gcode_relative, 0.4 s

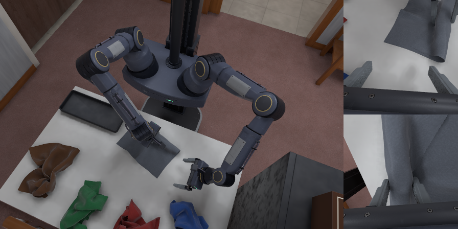R 375 58 826, -33 8 -94, 91 -22 -34, 43. L 499 244 856, 0 -71 -71, -100 0 0, 110. Base. Camera 798 261 1940, -45 -13 -88, -36 93 5

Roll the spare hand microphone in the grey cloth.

T1 G91 G1 X-5.7 Y1.2 Z3.8 A-1.3 B-5.0 C0.0 S33.5
T2 G91 G1 X0.3 Y0.0 Z-0.2
